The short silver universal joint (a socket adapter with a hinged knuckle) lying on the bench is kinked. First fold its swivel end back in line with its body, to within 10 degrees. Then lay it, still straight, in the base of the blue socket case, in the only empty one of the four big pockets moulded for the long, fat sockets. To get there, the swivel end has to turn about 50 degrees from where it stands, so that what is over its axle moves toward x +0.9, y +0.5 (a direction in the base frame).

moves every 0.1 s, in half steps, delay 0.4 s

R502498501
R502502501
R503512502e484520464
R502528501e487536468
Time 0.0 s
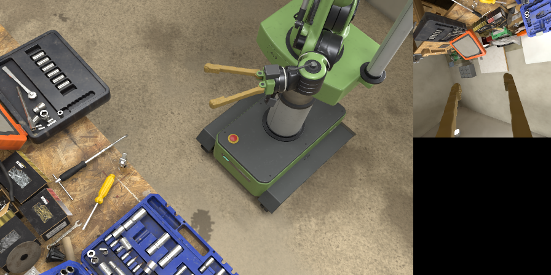C560 R520744424401507487512497401096e619639514

R503542502e483548463
R502552501e480550450
R502550501e480550453
R502546501e481548459
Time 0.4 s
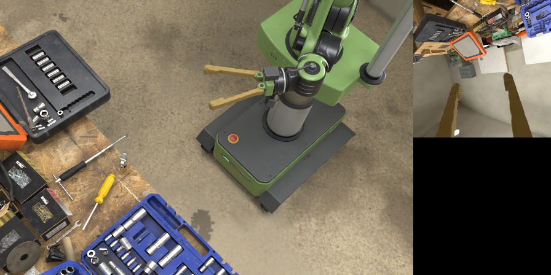C560 R520746424401507487512497401096e619640513

R503540502e485546467
R503540500e485546467
R502538501e485546469
R502538501e487546471
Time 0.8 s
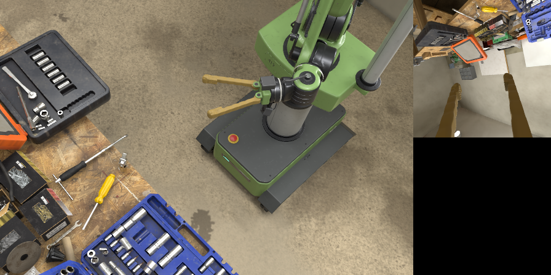C560 R520757424401507487512497401096e618650512

R503536502e487546473
R502528501e491544481
R502516501e492532484
hold
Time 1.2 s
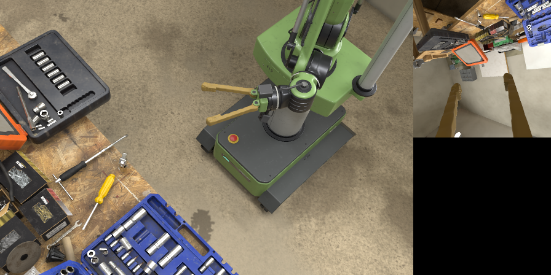C560 R520766424401507487512497401096e618658511

hold
hold
hold
R500498500
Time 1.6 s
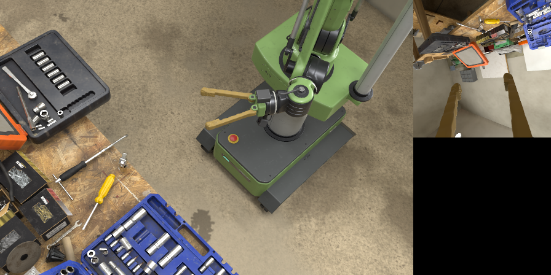C560 R520771424401507488512497401096e619666514

R492502497494500498500
R480508490488502493492
R461522479478502486500
R444536471467504481485
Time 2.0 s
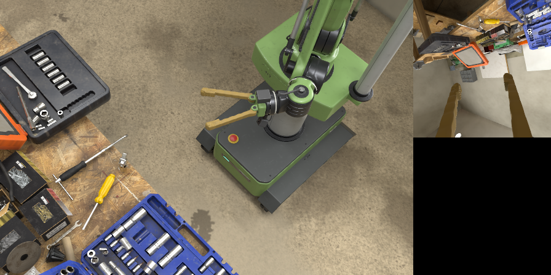C560 R520771424401507487512497401096e619666514

R429552468459506478500
R422566468453508476488
R418578470452508474500
R422584475453508476491
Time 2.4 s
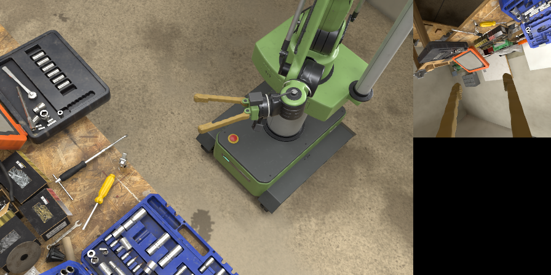C560 R514775420402513487511485402090e617667511

R425588480455510480500
R429590485457510481494
R436584490461510482500
R448572494467508484500
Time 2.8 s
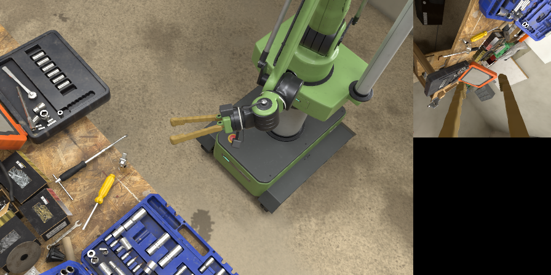C560 R498790413404525486500452412072e607670496

R464552496478506489500
R478532499485504494500
R493512500
hold
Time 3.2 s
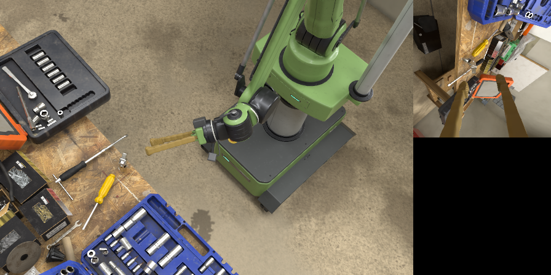C560 R484806410407532484488431428063e591677480

hold
hold
hold
R503496502
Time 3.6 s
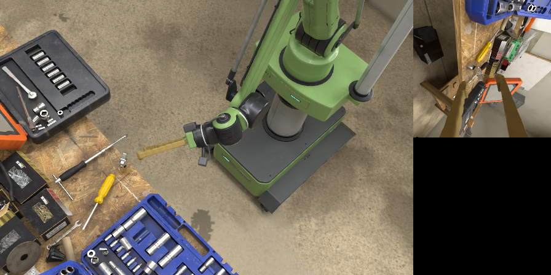C560 R479814409408535483483424438063e584682475

hold
hold
R502496501
hold
hold
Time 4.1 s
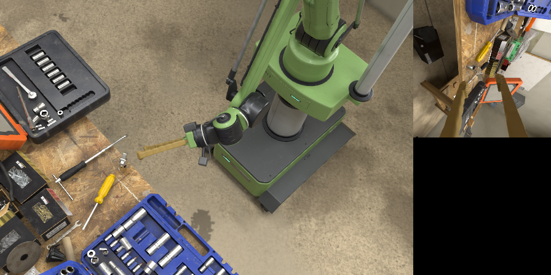C560 R479814409408535483482424438063e584681475

R493502500
R484508501500502500496
R472514501497502500500
R466518500497502500488
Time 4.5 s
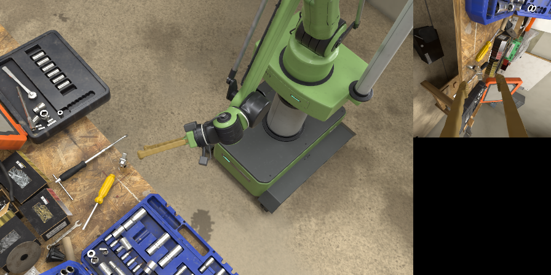C560 R479814409408535483482424437063e585681476

R462518497
R465516497500500500485
R467512498
R471508496500500500489
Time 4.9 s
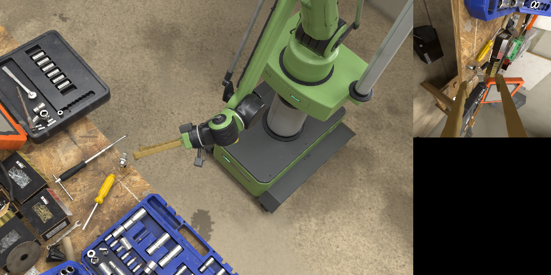C560 R475816409408535484482423438058e582683474

R480504497
R488504499
R494500501
hold
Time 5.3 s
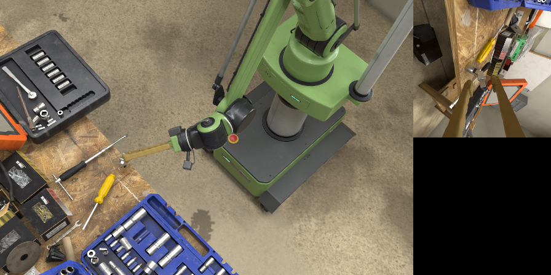C560 R467820408408535484482423439039e576687471

hold
R503498500499500502464
hold
R502498501
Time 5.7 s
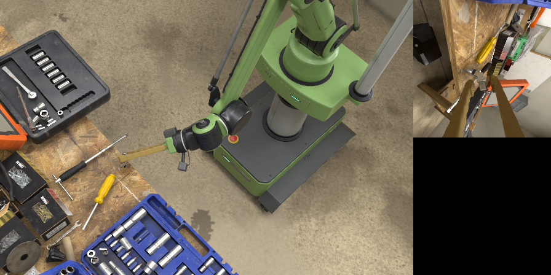C560 R464821408408535484482423439036e574688470

hold
hold
hold
hold
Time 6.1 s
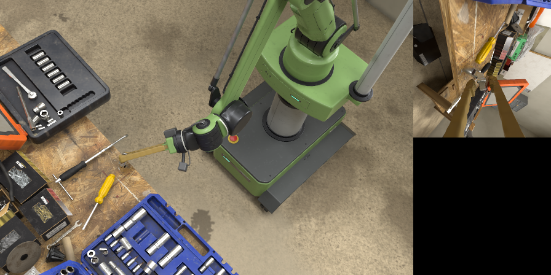C560 R465821408408534484482423439026e573688470

hold
hold
hold
R502500501504500498500
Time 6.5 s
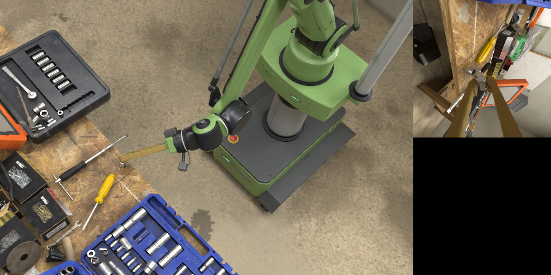C560 R465821408408534484482423439019e573688470

R500502500508500496500
R501502498514500495500
R501500498522500494500
R500500497529500491500
R500500497533500489500
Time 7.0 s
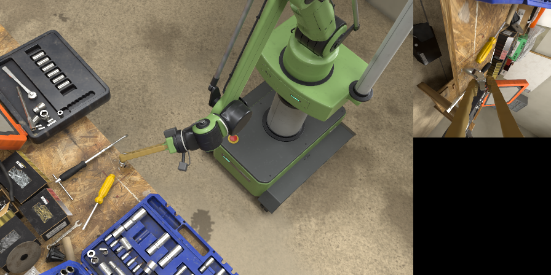C560 R465821408408535484482424438019e574688470

R501498496533500489500
R499498494533500489500
R499498494533500489500
R499498494533500489500
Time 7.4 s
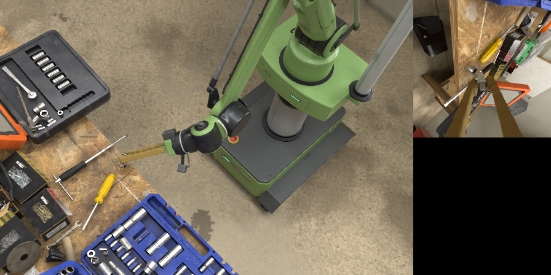C560 R465821408409540489479433428019e576687471

R499500494533500489500
R500500497533500489500
R498500496534500488500
R499500494534500488500
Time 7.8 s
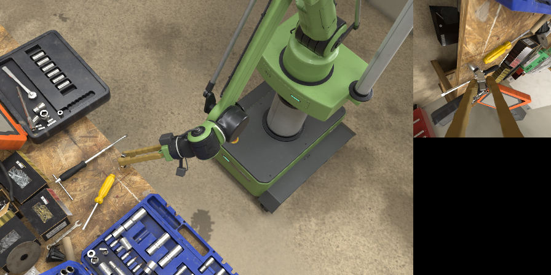C560 R464820407413549501474456414019e578686471

R499500494533500489500
R499500494532500491500
R498500496526500492500
R500502497516500495500
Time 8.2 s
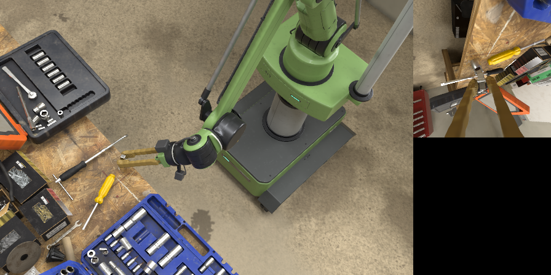C560 R464820406417554514472480406019e579686469

R498502499510500497500
R500502500503500500500
hold
hold
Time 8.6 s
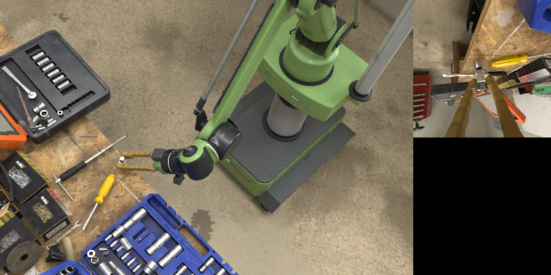C560 R464820405420554525471501404019e578689466

hold
R500494500
R500484500497500498500
R500462503488504499500
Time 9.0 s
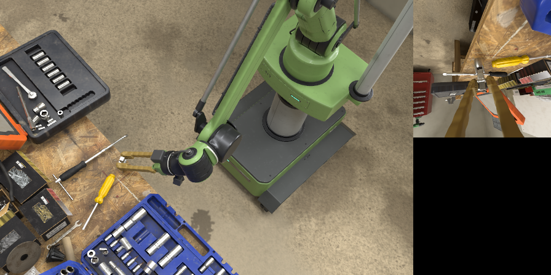C560 R464820405420554526471503404019e577689465

R502444504480508500500
R504434505470512500500
R503434502461516499500
R506444499455520497500
R510458490452522494500
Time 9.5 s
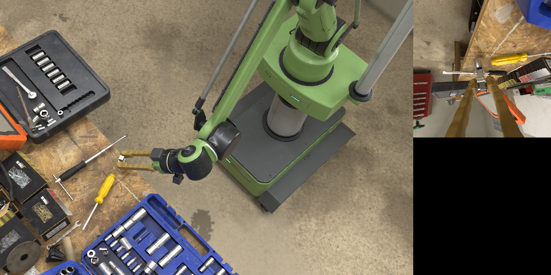C560 R464817405421556525470500405019e579687467

R514474481452524494500
R517484470452526494500
R521498461453526493500
R524504453454526491500
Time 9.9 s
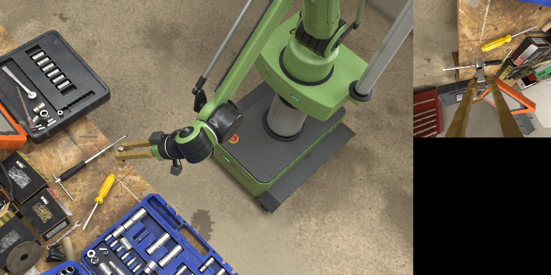C560 R464804405425563519459477412019e586680478

R526510447456528490500
R530512443454530488500
R532514439455530487500
R533514438455530487500
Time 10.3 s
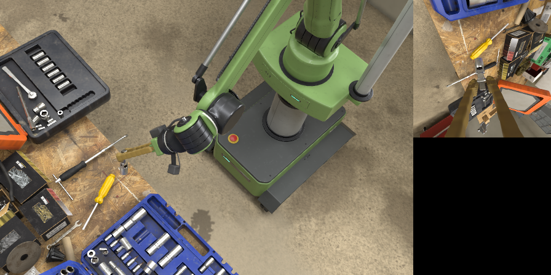C560 R468801399431572509442452434019e589677483

R532516437458530486500
R532516437459530485500
R533516438457532484500
R531516441459532482500
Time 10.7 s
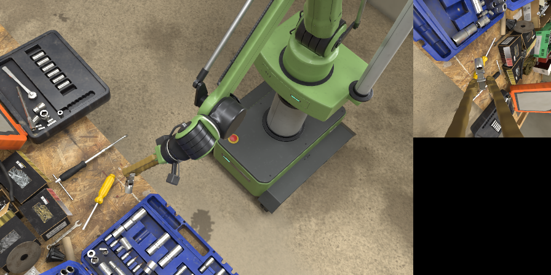C560 R474804387438578499427441465019e589678481

R529516447460532480500
R526518452460532480500
R525520459463534480500
R522520464464534478500
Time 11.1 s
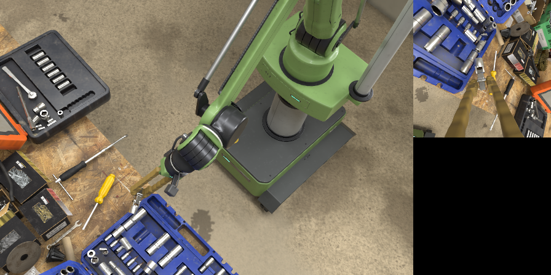C560 R480808373445583488417445501019e588679477

R517520473464534478500
R513518482465532477500
R508514489467530478500
R506510495473526480500
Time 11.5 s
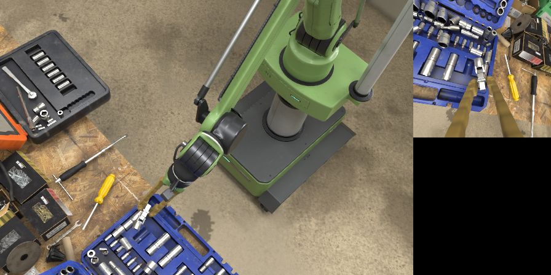C560 R486813363453585477415462535019e587681474

R504506498481518486500
R503504500489512492500
R503500500495506496500
R502496501498502499500
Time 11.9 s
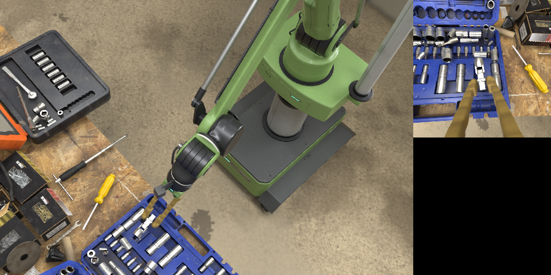C560 R488817358460585466422488561019e585682473

R502496501
hold
hold
R502500501
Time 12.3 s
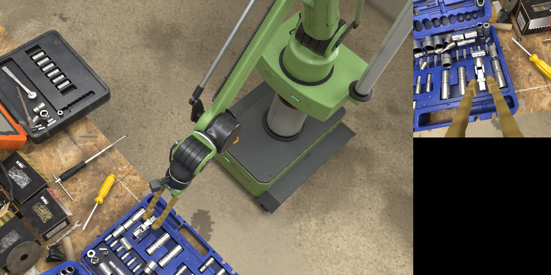C560 R489819358463585462428500570019e584682473

R503502500499500502500
R506508499
R506510499499500502500
R504514498
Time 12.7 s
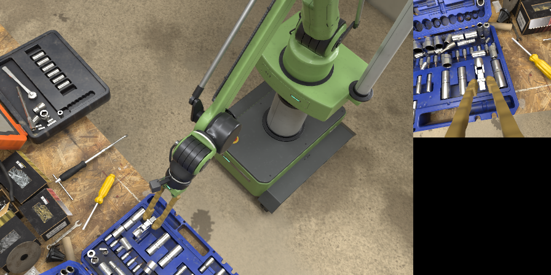C560 R489819358463585462428500570019e584682473

R504514498499498502500
R503516500
R502514501
R502512501
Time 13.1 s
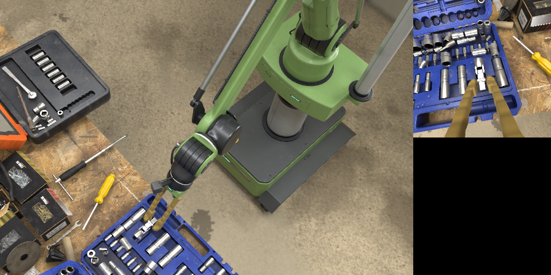C560 R489821357462584461428500570019e583683472

R502510501
R502506501
hold
R502498501
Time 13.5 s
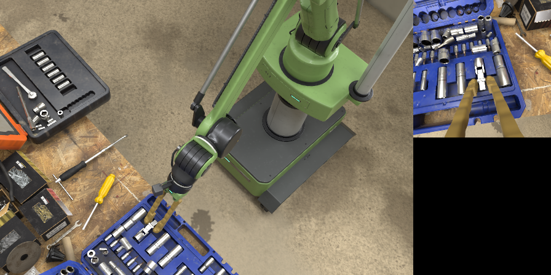C560 R490825357462584461428500569019e582684470

hold
hold
hold
R502496501500500500511
hold
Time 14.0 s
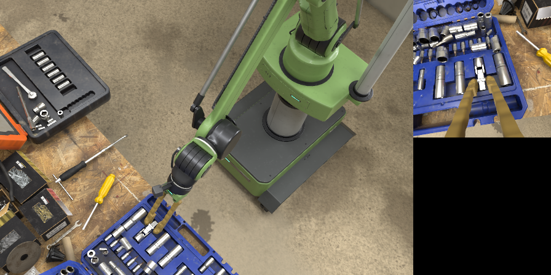C560 R490827357462584461428500569019e581685469

hold
hold
hold
hold
R500494503
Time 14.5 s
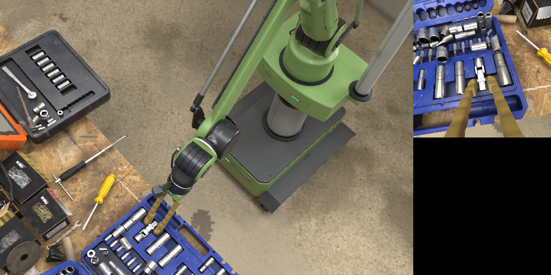C560 R490827357462584461428500569026e581685469

R502488504
R505474506
R510460507
R512442511499500502512
R515428516
R519422519500500500531
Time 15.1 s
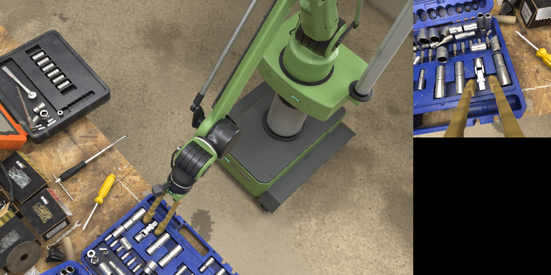C560 R490826357462584461428500569030e582685470

R519422519
R515432513498500499524
R512450511
R505472506499500502500
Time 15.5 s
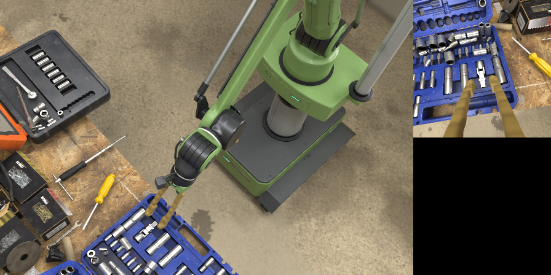C560 R492815360462584461428500569037e587680477

R502486504
R502494501
hold
hold
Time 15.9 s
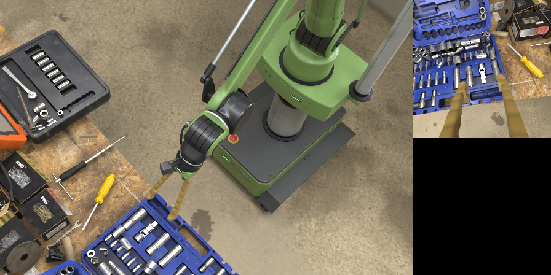C560 R495802362463584461428500569070e594675485

hold
hold
hold
hold
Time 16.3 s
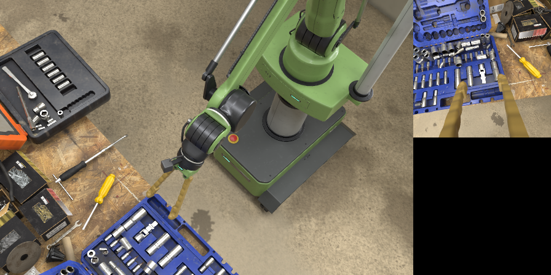C560 R495800363462584461428500569070e595674486

hold
hold
hold
hold
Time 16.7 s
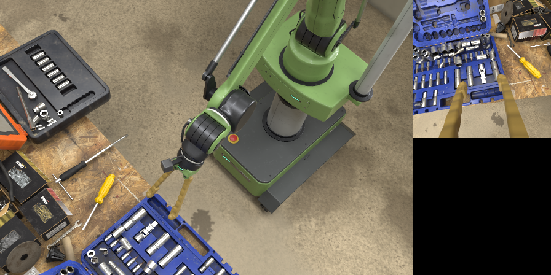C560 R495801363462584460428500569070e595674486

hold
hold
hold
hold
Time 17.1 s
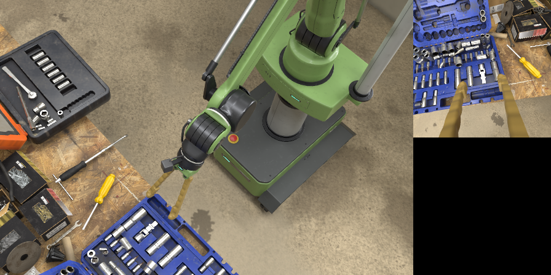C560 R495801363462584460428500569070e595674486

done
